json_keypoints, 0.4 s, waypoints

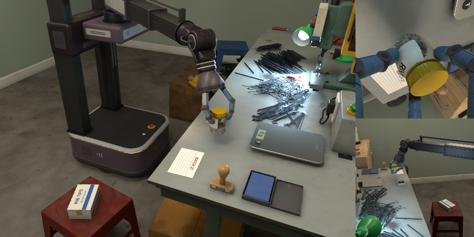R 812 -608 810, 35 -29 -89, 69 -56 46, 47, tips 0 -30 146, 31 18 146, -25 15 146. Camera 1039 -1441 1302, -35 79 -50, 91 40 1
{"arm": {"points": [769.3, -574.1, 916.9, 788.5, -589.6, 794.7, 835.2, -627.1, 825.4], "thumb": [0.0, -30.2, 146.1], "index": [30.6, 17.8, 145.8], "middle": [-25.4, 14.8, 146.1]}}

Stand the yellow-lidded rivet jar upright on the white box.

{"arm": {"points": [626.8, -596.8, 925.8, 648.3, -618.9, 806.9, 681.0, -652.6, 830.7], "thumb": [0.0, -8.0, 137.6], "index": [3.0, 2.1, 134.3], "middle": [1.6, -0.8, 131.9]}}
